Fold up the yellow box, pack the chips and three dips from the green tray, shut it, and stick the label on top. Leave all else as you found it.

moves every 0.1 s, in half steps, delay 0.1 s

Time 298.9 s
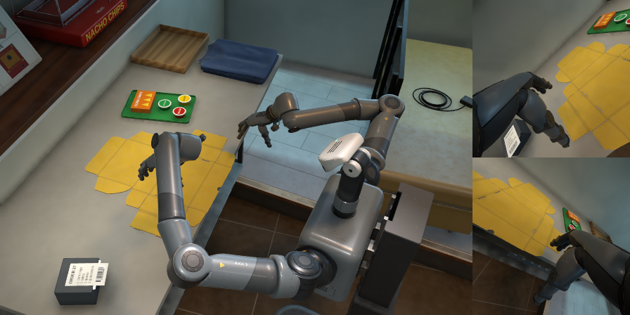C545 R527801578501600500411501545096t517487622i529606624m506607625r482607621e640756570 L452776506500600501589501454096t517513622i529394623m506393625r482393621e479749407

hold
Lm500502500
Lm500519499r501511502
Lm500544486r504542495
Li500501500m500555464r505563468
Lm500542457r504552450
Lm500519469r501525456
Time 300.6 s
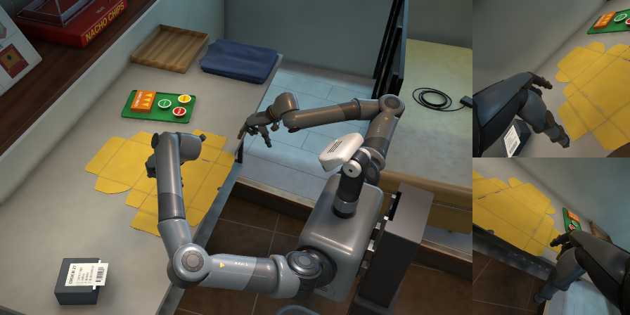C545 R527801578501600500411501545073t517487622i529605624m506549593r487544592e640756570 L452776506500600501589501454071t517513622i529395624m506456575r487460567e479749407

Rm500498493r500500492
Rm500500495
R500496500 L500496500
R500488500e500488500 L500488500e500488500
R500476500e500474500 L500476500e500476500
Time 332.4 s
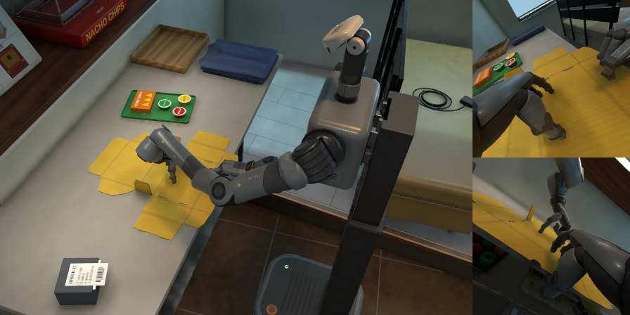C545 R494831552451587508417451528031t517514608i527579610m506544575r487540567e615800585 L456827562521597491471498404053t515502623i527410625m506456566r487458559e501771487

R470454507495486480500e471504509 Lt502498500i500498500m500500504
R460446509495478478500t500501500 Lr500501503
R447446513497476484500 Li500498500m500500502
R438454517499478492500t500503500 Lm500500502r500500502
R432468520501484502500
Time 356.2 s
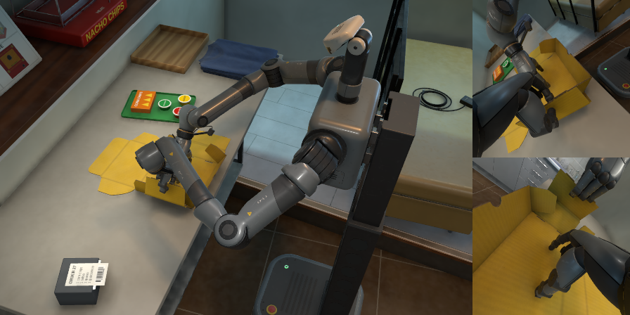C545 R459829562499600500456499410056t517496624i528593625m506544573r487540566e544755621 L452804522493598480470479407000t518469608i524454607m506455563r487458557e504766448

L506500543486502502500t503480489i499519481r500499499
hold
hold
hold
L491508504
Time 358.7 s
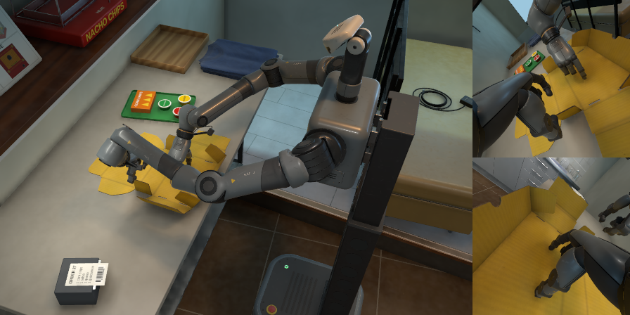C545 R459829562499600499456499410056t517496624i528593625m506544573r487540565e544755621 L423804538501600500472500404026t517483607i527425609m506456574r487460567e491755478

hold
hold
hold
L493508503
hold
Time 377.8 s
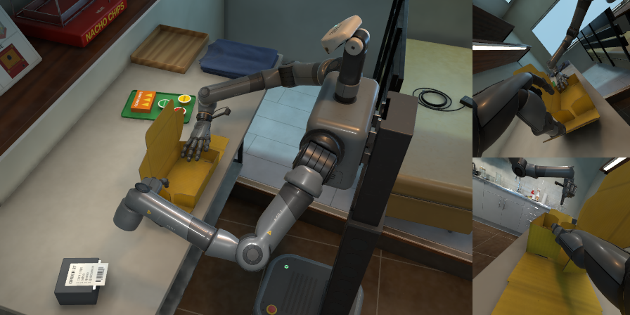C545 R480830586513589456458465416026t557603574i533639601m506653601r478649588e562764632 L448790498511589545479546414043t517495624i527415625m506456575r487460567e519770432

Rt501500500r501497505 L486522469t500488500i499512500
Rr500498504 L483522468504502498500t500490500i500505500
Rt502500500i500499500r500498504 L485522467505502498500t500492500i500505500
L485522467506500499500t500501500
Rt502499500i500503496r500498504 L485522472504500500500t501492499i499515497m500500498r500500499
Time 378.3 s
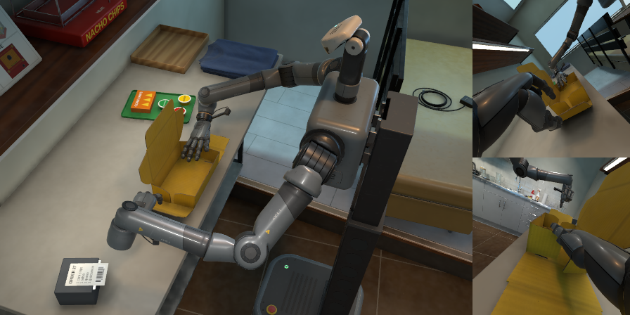C545 R480830586513589456458465416026t559603574i533640601m506653601r478646593e562764632 L445795490513586549479551416024t517482624i526427625m506456575r487460567e517770434

L488524479504500498500t500499500i500502500m500500499r500500501
Rt500500501r500498503 L493530490t500493499i500505499r500500499
L497534499t499499500i500494501m500500501r500500501
Rr500498502 L499536503
Rt501500500r500498502 L500538504500500500500
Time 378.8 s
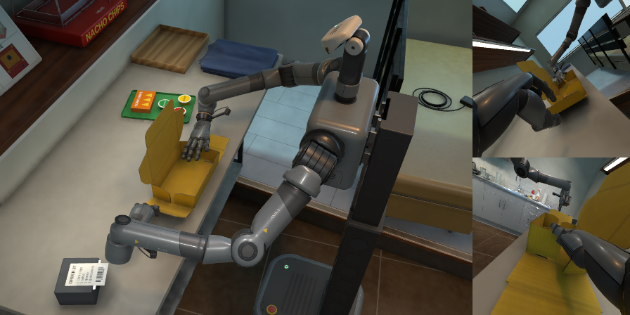C545 R480830586513589457458465416027t559603574i533640601m506653601r478644596e562764633 L443803485513584552480554418016t517477623i525433624m506456574r487460567e515770436

Rt500500499 L500538504
Rr500498502 L500536504
Rt501500500r500498502 L500536504
Rt498501501r500498503 L500536504500500500500
L501534506502500499500
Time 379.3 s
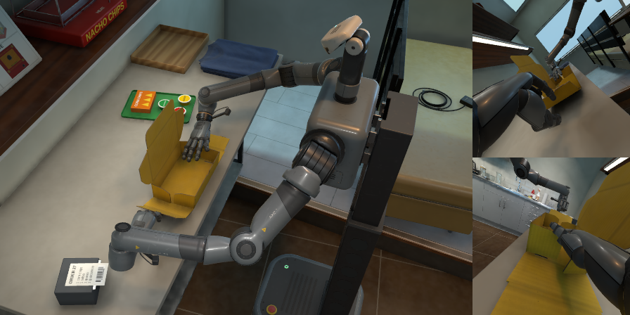C545 R480830586513589457458465416027t561602573i533640600m506653601r478643598e562764633 L443811486513584552480554418018t517477623i526430625m506456575r487460567e515772439

Rt499500501r500499502 L502532510
Rr500501499 L506516524504500498500
L512498541506500499500
Rr500501498 L514482551506500499500
Rt501500500r500501499 L514472551504500498500
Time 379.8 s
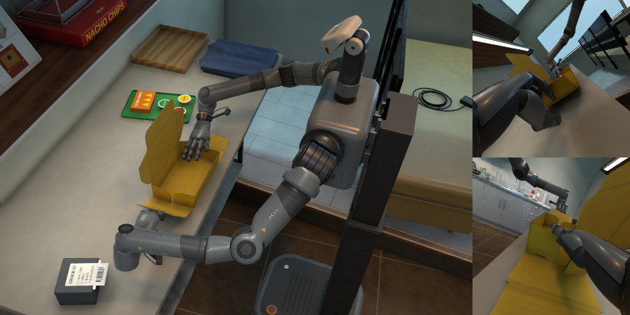C545 R480830586513589457458465416027t558603574i533640600m506653601r478644598e562763633 L445816493514582556480557420018t517477623i526430625m506456575r487460567e516775442

L514468551505500498500
L515472552507500497500e514510496
R503514501501500497500t498501500 L516476554506500499500e513510499
R503516501502500499500t497501500 L516478554506500499500
R501516502503500503500t496501500 L517484558
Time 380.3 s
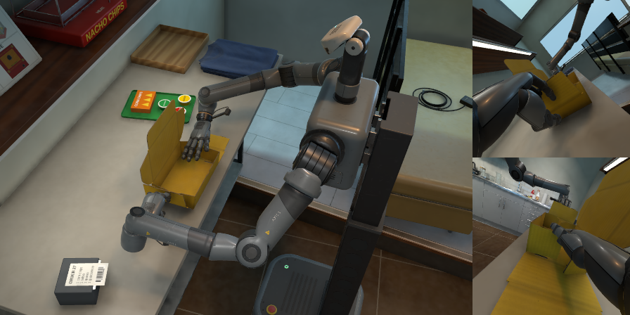C545 R480830586512589457458465416026t558603574i533640600m506653601r478645596e562764633 L450808507515579559480561423018t517477623i526430625m506456575r487460567e520779441

R499516503504500505500t499500500 L518488560504500498500
R497518503504500505500t503499500 L518498560502500499500
R497518503505498506500t503499500 L517508558498500501500i500498501
R499518503504498505500t504498500 L518520549494500501500
R503520501503500503500t506498500i500499500 L518528536490500502500
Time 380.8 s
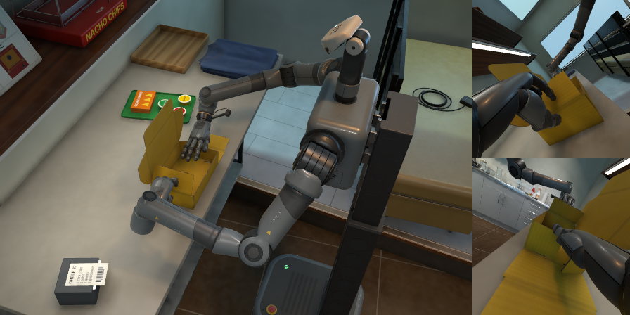C545 R478831587506591459461464415025t554605574i533640600m506653601r478645597e563764633 L456807522515579560481562424018t517477623i526430625m506456575r487460567e522782445

R504518500t505498500i500503496 L515526524476500506500
Rt507497500 L508520518458500510500
R506518499504498498500t507497500 L503516516448500512500
R504518500t506498500r500499501 L501514517447500513500
L502516514447500513500
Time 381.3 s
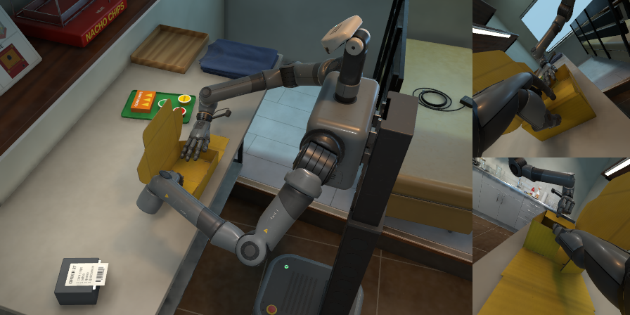C545 R478831587505591459461464416026t555604574i533640600m506653601r478645597e563764633 L458813526508594533477534409019t517477623i526429625m506456575r487460567e521781443

L501518513445500514500
Rt506498501i500499500 L500520511444500512500i500501499
Ri500503496 L500520509446500511500
Rt507497501 L500522509447502513500
Rt507497500 L500522509448502512500
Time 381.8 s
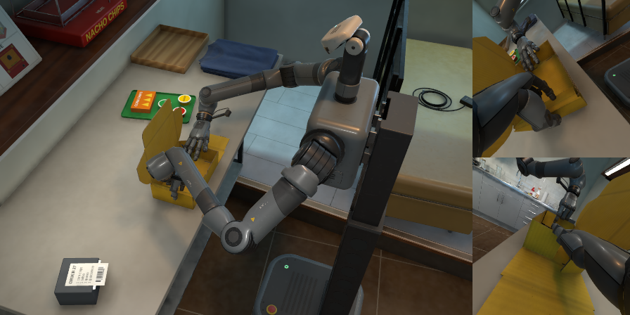C545 R478831587505591459461464416025t557604574i533639601m506653601r478644597e563764633 L459817527497599484476483404018t517477623i526430624m506456575r487460567e511774446

L501514506465500509500
Rt507497500 L499506503
Ri500499500 Lt500498500r500500499
L499502498500500500500t501493499i500504500m500500498r500500498
Ri500503496 Li500505499m500500497r500500497
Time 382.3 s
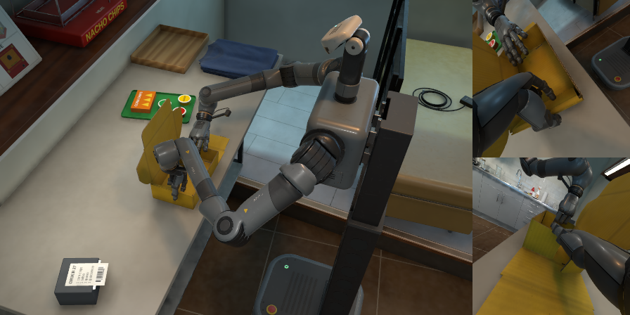C545 R478831587505591459460464416026t559603574i533638602m506653601r478644597e563764633 L459819528491593464478463410018t517477624i526430624m506456575r487460567e506771452

Rt505497501 Li500506499r500500497
Lt500494499i499506499m500500497r500500497
Rr500500499 Lt500493499i499507499m500500497r500500497
R508520499 L497500499t500492498i499508498m500500497r500499498
Rt505498500 Lt501491498i499509498
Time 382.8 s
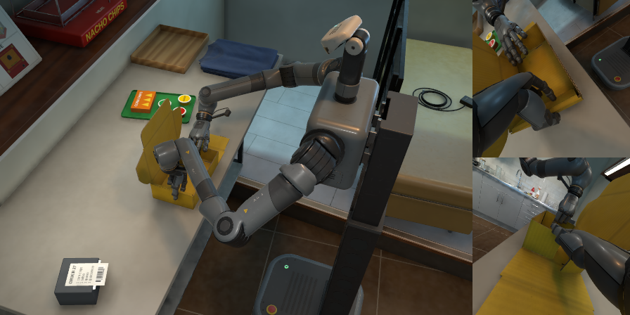C545 R477831587505591459460464416027t558603574i533640601m506653601r478644597e563764633 L459819527491593464478463410013t517473623i525433624m506456570r487460562e506771452

L497500497t501490498i499509498
Rt504498500r500501499 Lt501490498i499509498
Rt505498500 L499500498t501489498i499510497
Rt505498500 L499500498t501488497i499512496
Lt501488497i499514496
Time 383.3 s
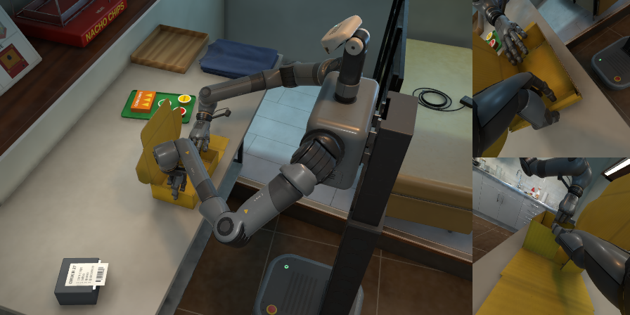C545 R478831587505591459461464416026t558603574i533640600m506653601r478645595e563764633 L458819527491593464478463410008t517470623i525435624m506456569r487459561e506771452

Lt502487496i499515495
L497500499t502486496i499516495
Rr500500501 L497502499500500500500t502484496r500500499
Lt502484495i499517494m500500499
Rr501499502 Lt502483495i499518493
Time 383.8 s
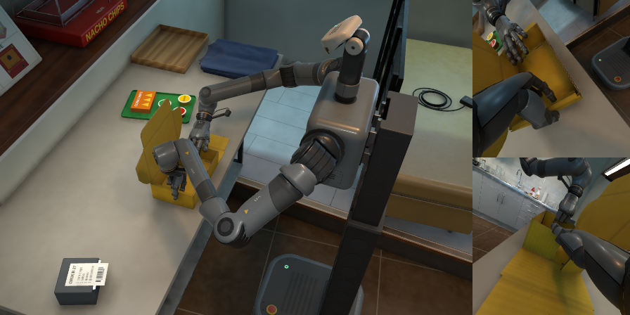C545 R478831587505591459461464416026t558603574i533640600m506653601r478646595e563764633 L458819526491593465478464410007t517469623i525436624m506456569r487459561e506771451

Rr501497503 L498500501500502500500t502482495i498519493
Rr501498503 L498500501t502481494i498520492
Rr501498502 Lt502480493i498520492m500500499r500500499
L498500501500500500500t502480493i498520492
Rr501498502 Lt503479492
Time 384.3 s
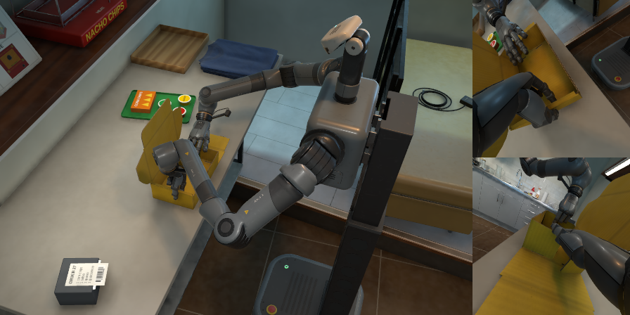C545 R478831587505591459461464415026t558603574i533640600m506653601r478643598e563764633 L458819526491593465477464410000t516465622i525442623m506456567r487459560e506771451

Rr501500500 Lt503479492i499517492m500500499r500499499
Rr500501500 Lt503477491i498518491
Rr500501499 Lt503476491i498519491
Ri500499500 L499502503502500499500t503475490i498521490
Ri500503496r500499501 L498500501507500497500t504474489i498522489m500500499r500500499
Rr500500499 L497498499512500497500
L497498499514500496500t504473488i498524488
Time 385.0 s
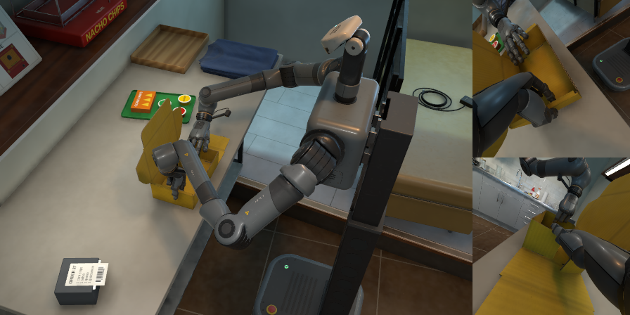C545 R478831587505591459461464415026t558603574i533638602m506653601r478644598e563764633 L458819526492594468478467408000t516464622i524444623m506456566r487458559e507771450

Rr500501499 L497498497514502496500t504471487i498526486
Rr500500501 L496498495518502496500
Ri500499500 L496498495522500495500t505470486i498529484m500499499r500500499
Ri500503496r500499501 L497498493525500493500t505470485i497530483
Rr500501499 L497500493530500493500t505469485i497531482
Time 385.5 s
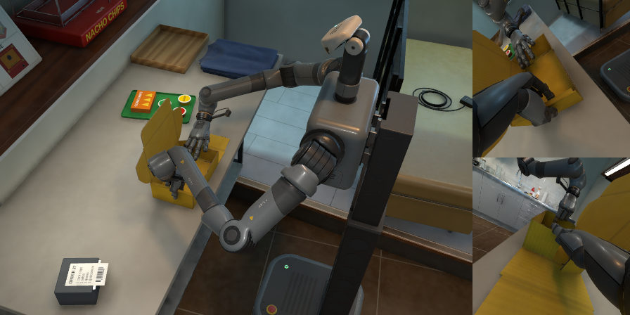C545 R478831587505591459461464416026t558603574i533639601m506653601r478645597e563764633 L458818525496599483476483404000t516462622i524443624m506456565r487458558e511773446

Rr500501499 L496500491530500493500t505470484i497533480m500500499r500499499
Rt505497501 L497500493525500493500
Rr501498502 L495500494515500495500
Rt504498501i500499500r501497503 L497500497
Rt506497500
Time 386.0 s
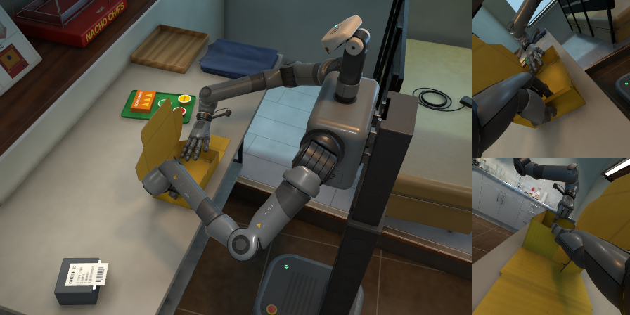C545 R478831587505591459461464416027t559603574i533640600m506653601r478645597e563764633 L458818525501600506477507403000t515460621i524443624m506454564r486457557e516776442

Rt504498500i500503496r500500499 Li497533479
Rt502498500r500501498 L499500498504502498500
Rt506497500 L497502497515504495500
Rr501500500 L494504496525504493500
Rt501500501 L492504497529504491500
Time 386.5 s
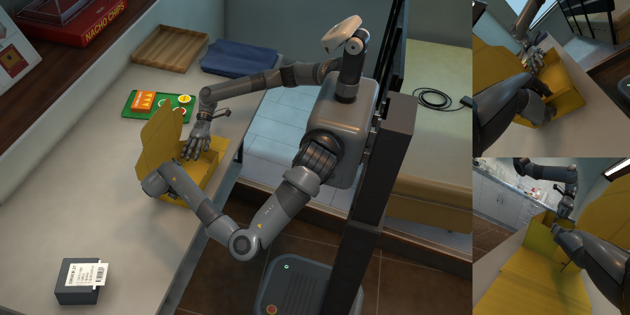C545 R478831587505591459461464416027t558602574i533639601m506653601r478644597e563764633 L458818525502599511476511404000t515460621i524443624m506454564r486457556e517776442

Rt499501501 L492504497529504491500
Rt498501501 L495506498525504491500
Rt498500500r501499501 L497508497523502492500
L497510497521500493500t506471486i497534478
L497512497517500494500
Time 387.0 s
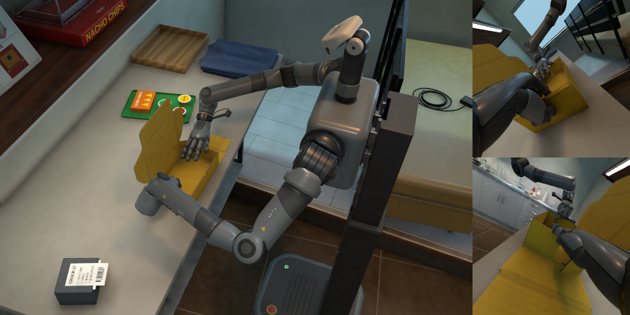C545 R478831586505591459461464415026t557604574i533640600m506653601r478643597e563764633 L457818524509594534475535410000t515460621i524442624m506454565r486457556e519779444

Rt500500501r501500501 L497514499505502498500
Rt502500500 L498518501495502498500
Rt501500500 L498522501491502500500
Rt500499500r500501499 L498526501489502500500t506473487
Rt500499500 L499530503487502499500t506471484i497534479m500501499
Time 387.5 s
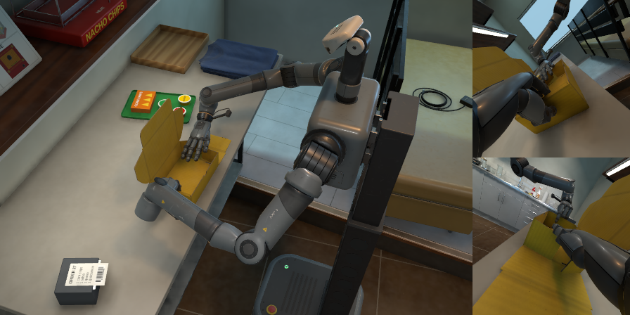C545 R478831587505591459461464415025t555604574i533640600m506653601r478643598e563764633 L456818524509592538475538411000t515459621i525442625m506454564r486457556e520780444

Rt502499500r500502499 L499534503487502499500
Rt503499500 L498534501490502498500
hold
Rt502500500r500501499
Rr501500500
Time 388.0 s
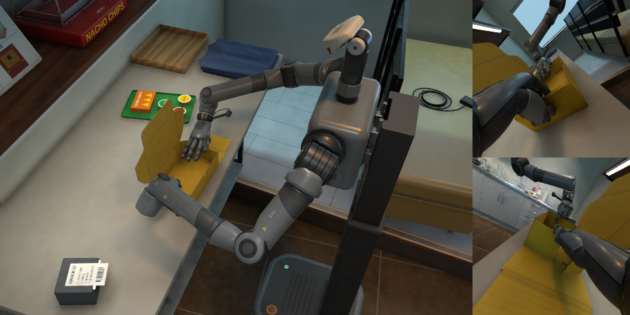C545 R478831587505591459461464415025t552605574i533640600m506653601r478645596e563764633 L456819524506595532474532409000t516458620i525441625m506454564r486457556e519779444

Rt501500500
Rr501499501 Lt505477489i497530483
L498536501t504483493i498524488
Rt502499501i500499500 L498538501t503488496i498520491
Ri500503496 L498540501t503490497i499517492
L500542500t503492498i499515494
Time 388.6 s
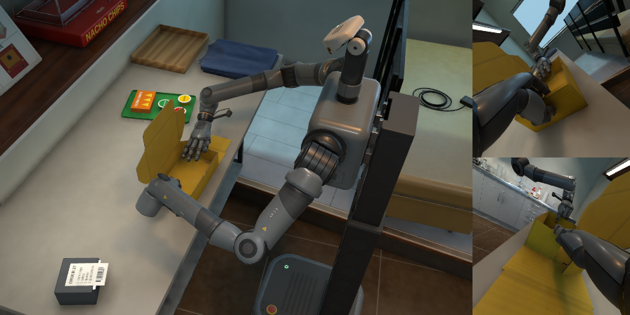C545 R479831587505591459461464415024t551605574i533639601m506653601r478645596e563764633 L456819524506594532474533409000t516458620i525440625m506453564r486457556e519779444

Rr501499501 L499544498t502493498i499514494
Lt502494499i499513495
L499544498493500494500t502495499i499512495
Rt503499500 Lt502495499i499511496
Ri500499500 Lt502495499
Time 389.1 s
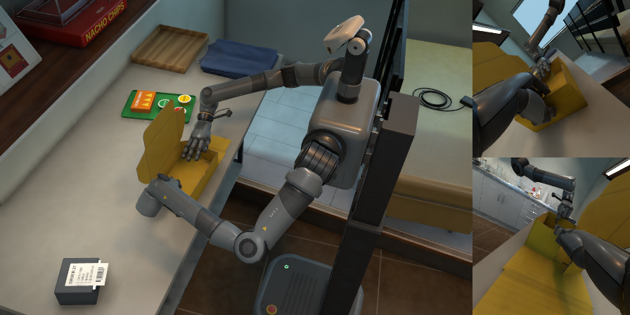C545 R479831587505591459461464415025t550605574i533640600m506653601r478644597e563764633 L456819524506594532473533409000t516459621i525440625m506453564r486457556e519779444

Ri500503496
R495516494 L499540498t501497499i499506498m500501500
R492514482 L499532498t500499500i500501500m500500501
R488508474t503499500 L499526498t500501500i500499500
R488500474 L499518498t500501500i500498500
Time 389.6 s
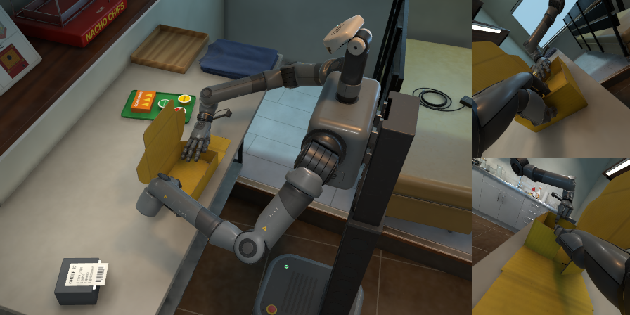C545 R478831585505591459461464415024t550605574i533640600m506653601r478644597e563765632 L456819524506595532474532409000t516460621i525440625m506453563r486457556e519779444

R493484485i500499500 L500512500t500502500i500498500
R502464504t502500500i500503496 L501504502t500503500i500498500
R511450530t504500500e521470532 L501496502t501511501i501493500m500502504r500501504
R524444553e531464539 L501488502t501513502m500504506r500502506e493490494
R531442563503500501500t504499500e540462541 L502470504494500501500t501511502m500501507r500503507
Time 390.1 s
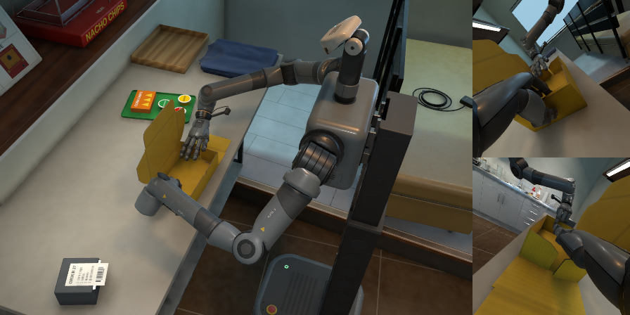C545 R477826583506592460461465415025t553605574i533639601m506653601r478644597e564761636 L457819524508595530474531409002t515463622i525436625m506453564r486457557e519779443

R530442561510502502500t499500500e545456541 L503446507485500505500t500507501m500500506r500501506
R524438553520506504500t497501500 L509438525476500506500m500500505
R516436541531510506500t500499500i500499500 L517454556475500507500t500502500
R512448526531510506500t502499500 L526472582474500505500r500500501
R505474511518506505500i500503496 L529482594474500505500
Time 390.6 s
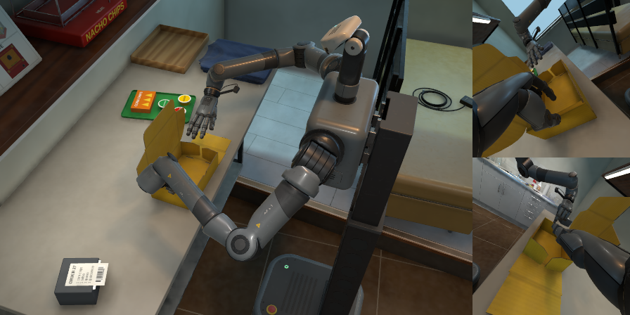C545 R484808600501596474458477412026t556604574i533640601m506653601r478644597e576748647 L458807529504599516473516405017t516477624i526430625m506456574r487459566e514774443

L526486581478502505500
L513494543489500505500
L502500510r500500501
hold
hold
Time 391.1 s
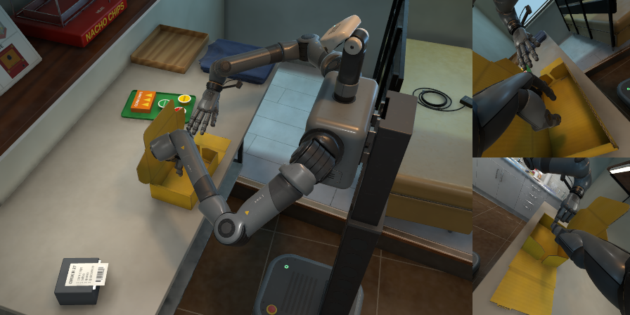C545 R485805602498598481456482412027t558603574i533640600m506653601r478644597e579744649 L463805544500600500473500404017t516477624i526430625m506456575r487459566e507772452

hold
L501500502
R503500501 L503498501
R506498499i500499500 L506496499
Ri500503496
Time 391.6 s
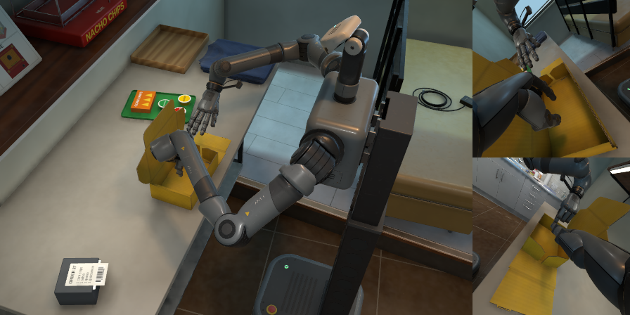C545 R485805602498598481456482412027t558603574i533640600m506653601r478644597e579744649 L463804544500600501473501404018t516477624i526430625m506456575r487459567e507772451

hold
hold
hold
Rt501500500i500502497
Rt516486508i500496504m500486512r501495505
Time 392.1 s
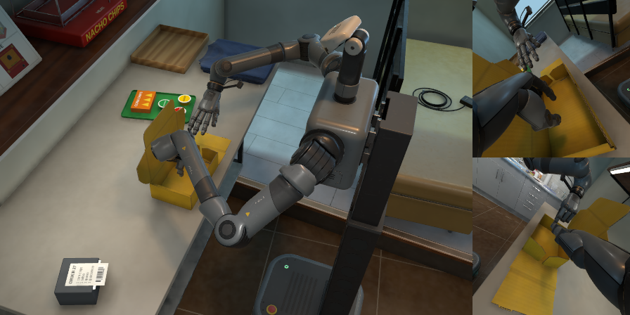C545 R486805602498598481456482412027t558603574i533640600m506653601r478644597e579744649 L464804544500600501473501404018t516477624i526430625m506456575r487459567e507772451

Rt522459526i498483515m500440524r504464521
Rt506429543i497472520m500403499r508417511
Rt466411543i497473517m500412463r508406471
Rt441421525i498482509m500451455r505436450
Rt453450507r501478458
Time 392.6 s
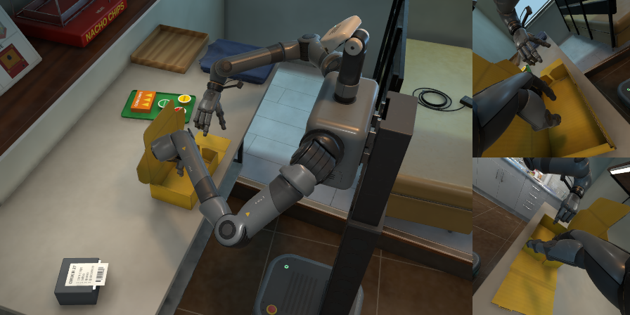C545 R486805601498598481456482412025t577553607i530618618m506572617r484582618e579744649 L464804544500600501473501404018t516477624i526430625m506456575r487459567e507772451

Rt476475497
Rt488491497m500499494
hold
Rt495500500i499496501r500500499 L500502500
R502504505502500499500t498506501i499489501 L500528500500502500500
